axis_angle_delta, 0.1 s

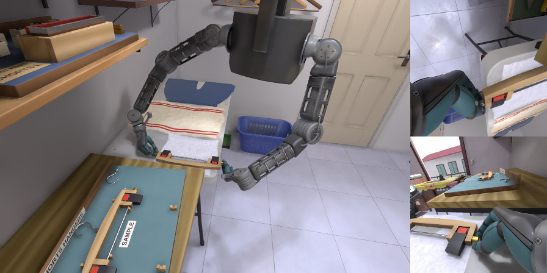R 403 -374 756, -22 63 -74, 95 32 -1, 3, tips 15 34 125, 16 60 126, 7 45 63, -10 43 56. L 280 -40 747, -70 -71 8, 8 4 100, 4, tips 15 -32 125, 16 -59 125, 6 -44 71, -10 -40 63. Base. Camera 1095 288 1500, -73 -39 -56, -50 87 4

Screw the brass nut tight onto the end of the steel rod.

right position: -0.1 0.0 0.0; rotation: -0.68 0.35 -0.64 0.1; gripper: 0.0; thumb: 0.2 1.1 -0.3; index: 0.1 -1.1 -0.3; middle: 0.0 0.0 0.0; ring: 0.0 0.0 0.0
left position: 0.0 0.1 0.1; rotation: 0.37 -0.93 0.00 20.3; gripper: 0.0; thumb: 0.1 -1.3 -0.4; index: 0.2 1.1 -0.4; middle: 0.0 0.0 -0.2; ring: 0.0 0.0 -0.2
base: 0.0 0.0 0.0
